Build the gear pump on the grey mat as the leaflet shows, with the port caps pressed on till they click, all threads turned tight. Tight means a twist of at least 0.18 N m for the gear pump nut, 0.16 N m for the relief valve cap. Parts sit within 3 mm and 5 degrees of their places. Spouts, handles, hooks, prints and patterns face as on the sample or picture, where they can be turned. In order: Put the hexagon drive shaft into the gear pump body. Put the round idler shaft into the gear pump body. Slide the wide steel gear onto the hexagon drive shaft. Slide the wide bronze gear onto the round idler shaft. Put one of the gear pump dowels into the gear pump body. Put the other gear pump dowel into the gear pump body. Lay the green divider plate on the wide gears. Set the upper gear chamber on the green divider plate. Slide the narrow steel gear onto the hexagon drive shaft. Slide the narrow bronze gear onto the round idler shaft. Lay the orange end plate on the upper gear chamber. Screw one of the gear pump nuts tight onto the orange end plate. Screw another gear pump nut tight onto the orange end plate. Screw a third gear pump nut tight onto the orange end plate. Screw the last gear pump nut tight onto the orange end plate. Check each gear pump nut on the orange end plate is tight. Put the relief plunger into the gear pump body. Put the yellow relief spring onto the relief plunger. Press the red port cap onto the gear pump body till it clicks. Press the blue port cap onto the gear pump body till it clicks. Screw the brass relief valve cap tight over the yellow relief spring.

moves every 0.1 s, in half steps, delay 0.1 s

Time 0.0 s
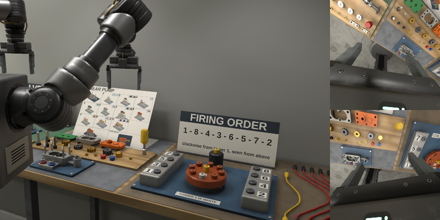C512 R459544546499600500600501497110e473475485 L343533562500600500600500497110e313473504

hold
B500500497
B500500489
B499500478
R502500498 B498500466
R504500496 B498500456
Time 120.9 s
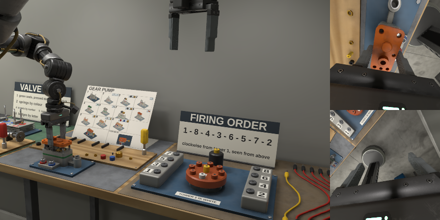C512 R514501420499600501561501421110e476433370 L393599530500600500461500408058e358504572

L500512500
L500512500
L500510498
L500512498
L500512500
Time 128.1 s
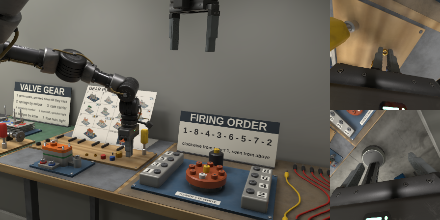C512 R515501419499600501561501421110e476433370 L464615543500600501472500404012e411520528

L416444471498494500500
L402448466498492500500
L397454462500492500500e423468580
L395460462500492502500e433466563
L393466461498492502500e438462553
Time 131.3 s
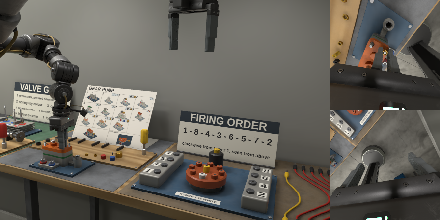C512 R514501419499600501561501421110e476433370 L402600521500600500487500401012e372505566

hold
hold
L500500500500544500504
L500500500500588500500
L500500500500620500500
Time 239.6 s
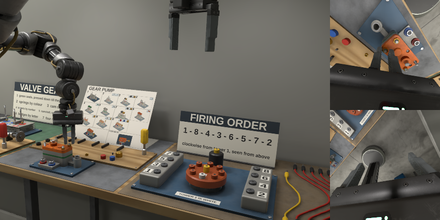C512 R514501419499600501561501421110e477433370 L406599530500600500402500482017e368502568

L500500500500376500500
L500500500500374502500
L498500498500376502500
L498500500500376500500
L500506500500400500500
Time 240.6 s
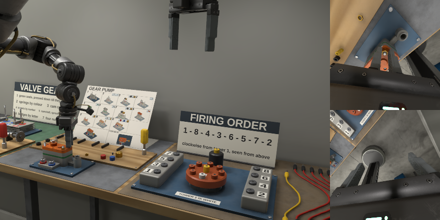C512 R514501420499600501561501421110e477433370 L406602530500600500507500400017e367507568

L500500500500500500491
hold
hold
hold
hold
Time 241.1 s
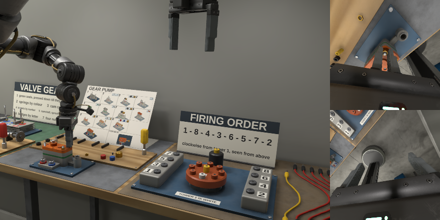C512 R514501420499600501561501421110e476433370 L406602530500600500507500400012e368507568

hold
L500500498500524500494
L500500498500564500500
L500500498500600500500
L500500500500616500500
L500500500500618500500e504490498
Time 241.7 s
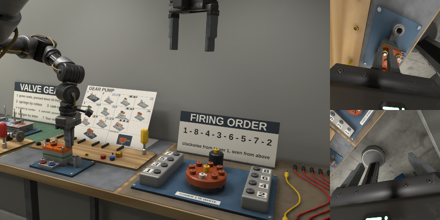C512 R514501420499600500561501421110e476433370 L406602530500600500464500407012e368506568

L500500500500620500500
L500500500500620500500
L500500500500618500500e506486498
L500500500500618500500
L502500502500620500500
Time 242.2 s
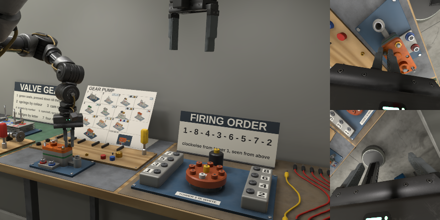C512 R514501419499600501561501421110e477433369 L406602529500600500403500476012e369504568

L502500502500620500500
L502500502500618500500e504486498
L502500502500620500500
L502500500500620500500
L504500500500620500500e506488498
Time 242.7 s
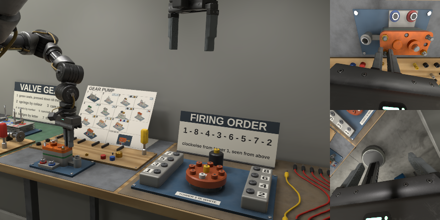C512 R514501419499600501561501421110e476433370 L405602529500600500425500566012e370501567

L504500500500620500500
L504500500500618500500
Re500500498 L504500500500620500500e504486498
L504500500498620500500
L504500498498620500500
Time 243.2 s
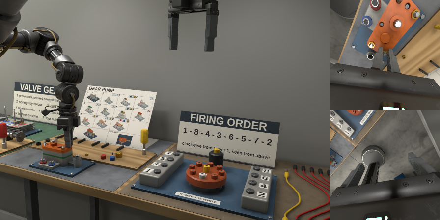C512 R514501420499600501561501421110e477433370 L405602530500600500512500599012e371499567

L504500498498596500500
L504500498500556498500
hold
hold
hold
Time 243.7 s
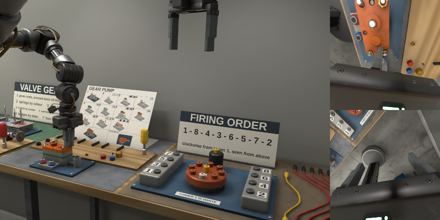C512 R514501420499600500561501421110e477433370 L405602530500600500561500579012e372498567

L504500498498512500500e502496498
L504500498498524500500
L504500498500534500500
L504500498500536498500
L504500498500536498500
L504500496498536498500
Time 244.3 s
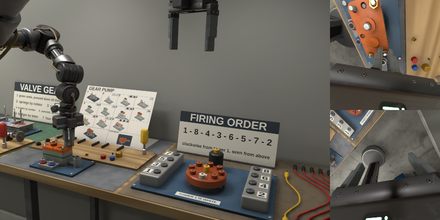C512 R514501420499600501561501421110e476433370 L405602530500600500575500566012e373497566

L504500496500536500500
L504500496500536500500e496510504
L502500496500536500500
L502500496498536498500
L502500496498538498500
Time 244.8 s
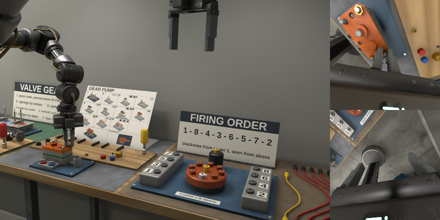C512 R514501420499600500561501421110e476433370 L405602530499600501591500542012e372498566

L502500498498536500500
L502500498498524500500
L502500498500512500500
hold
hold
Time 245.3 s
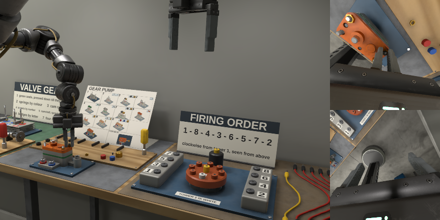C512 R514501419499600501561501421110e477433370 L406602530500600500598500521013e372498567

L500500500500500500500
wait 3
L500500500500500500510
L500500500500500500504
hold
hold
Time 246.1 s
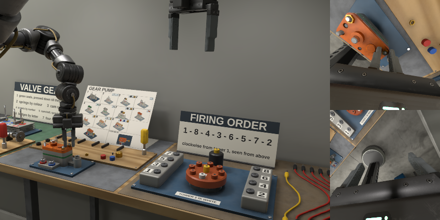C512 R514501419499600501561501421110e476433370 L406602530500600500598500520023e372498567

hold
L500488498
L502474498
L506462504500488500500
L507460511500470500510
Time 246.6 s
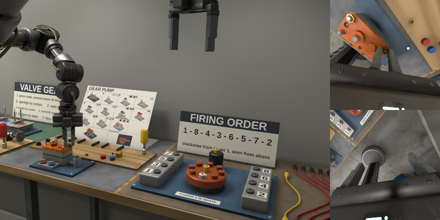C512 R514501420499600500561501421110e476433370 L406600530500600500598500520017e372496567

L511468519498450500500
L512482525500434500500
L514494531500422500500
L518502531500420500500
L518508531500420500500e494510504
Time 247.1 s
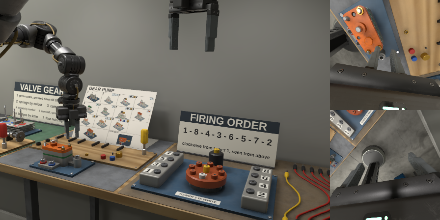C512 R514501419499600501561501421110e476433370 L408594534500600500582500558027e369493568

L518512531500420500500e500510500
L518516531502418500500
L516518531500418500500
L516524529500418500500
L516528531500418500500
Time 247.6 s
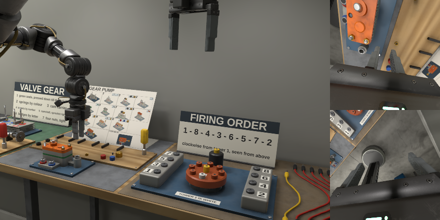C512 R514501419499600501561501421110e477433370 L412597541500600500529500596027e368496568

L516536531502418500500
L518542531502420500500
L516550527502428500500
L514556523500438498500
L509552517500458498500
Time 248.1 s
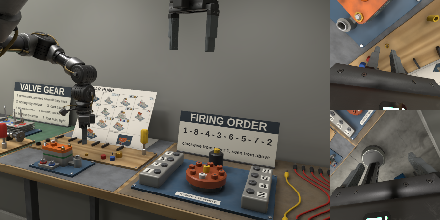C512 R514501420499600501561501421110e477433369 L416605549499600500465500594027e368505568

L503542510500478498500
L500524504502492500500
hold
hold
hold
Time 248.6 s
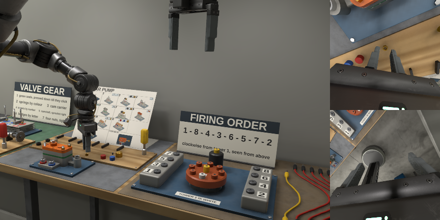C512 R514501420499600500561501421110e477433370 L417614551500600500447500585027e369511567

L500500500
L500500500
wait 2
L500512500e504502498
L498522500e506508496
L498528500
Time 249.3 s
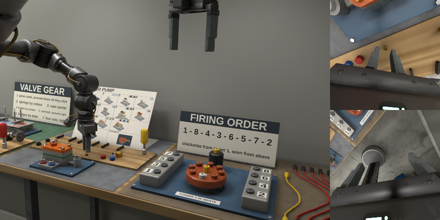C512 R514501420499600501561501421110e477433370 L417614551500600501447499585027e369511567

L500524500
L500516500
hold
hold
L500500500500500500473
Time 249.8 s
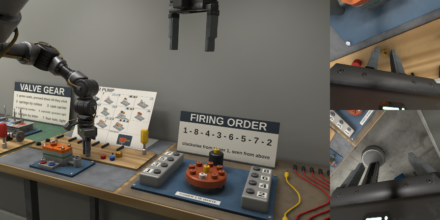C512 R514501420499600501561501421110e477433370 L417619551499600501447499585027e370514566

hold
L500500500
hold
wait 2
L498484500500498500500
L496468498500494500500
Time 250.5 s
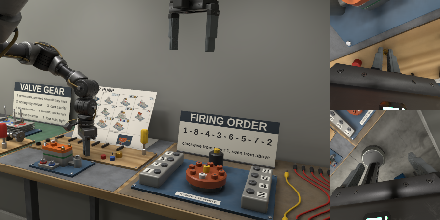C512 R514501420499600501561501421110e477433370 L417619551499600500447499585012e370514566

L489442493500478498500
L479426488500458500500
L469422484500438500500
L462432479498426502500
L458448477498420502500
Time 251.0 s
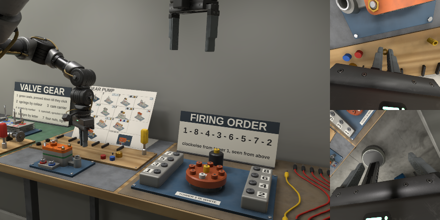C512 R514501420499600500561501421110e477433370 L415608549500600501433500574012e365507569

L460456477500418500500e465480513
L460466477500418500500e473478510
L460470477500418500500e479466508
L458476477500418502500e481472507
L460478477500418502500e479482506
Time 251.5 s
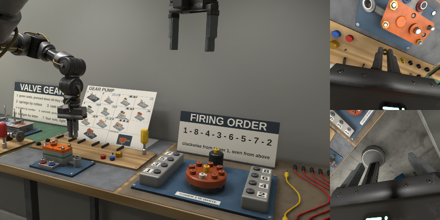C512 R514501420499600500561501421110e477433370 L404596544500600500401500512012e357502572

L458482477498416502500e475490506
L460484479498416500500e478484504
L460486479500416500500e486474503
L460490477500418500500e486482503
L458494477500418500500e484494503
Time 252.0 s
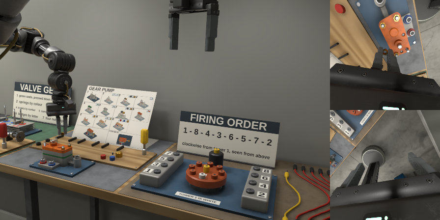C512 R514501420499600500561501421110e476433370 L395592538500600500415500448012e353497574

L460498477500418500500e482504505
L460504477500418500500e484506505
L460506477498418502500e490508501
L464514479498426502500
L469518484500438500500
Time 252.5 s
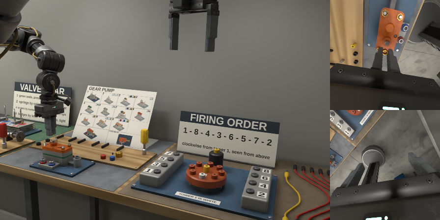C512 R514501420499600501561501421110e476433370 L385592533500600500465500406012e349497574

L479524488500456500500
L487526493500474500500
L494518498500488500500
hold
hold
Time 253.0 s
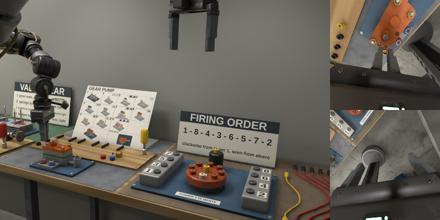C512 R514501419499600501561501421110e476433370 L381596530500600500497500400012e348502575

L500500498
hold
hold
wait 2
L500504500
L500506500
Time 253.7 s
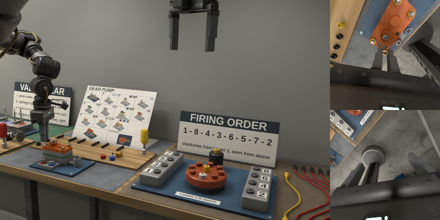C512 R514501420499600501561501421110e477433370 L380597530500600500498500400012e348502575

L500510500
L500512500
L500514500
L500512500
L500512500
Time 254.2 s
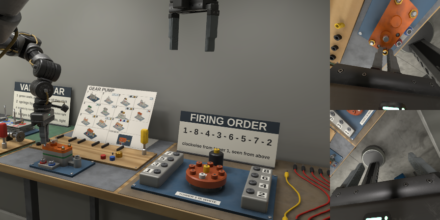C512 R514501420499600501561501421110e476433370 L380599530500600500498500400012e348504575

L500510500
L500508500
L500500500
hold
hold
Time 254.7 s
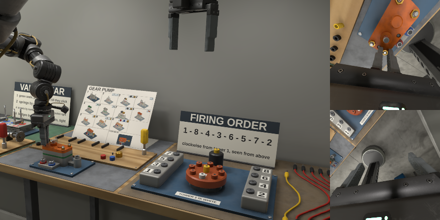C512 R514501419499600501561501421110e477433370 L380600531500600500498500400012e348505575

hold
hold
hold
L500500500500544500504
L500500500500588500500
L500500500500618500500
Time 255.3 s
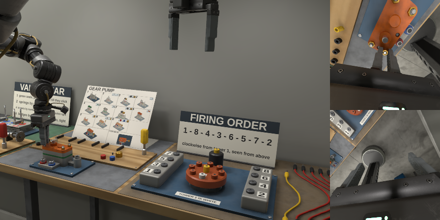C512 R514501419499600501561501421110e476433370 L380600531500600500491500400012e348505575

L500500500500622500500e502500498
L500500500500622500500
L500500500500622500500
L500500500500622500500e502500498
L500500500500624500500
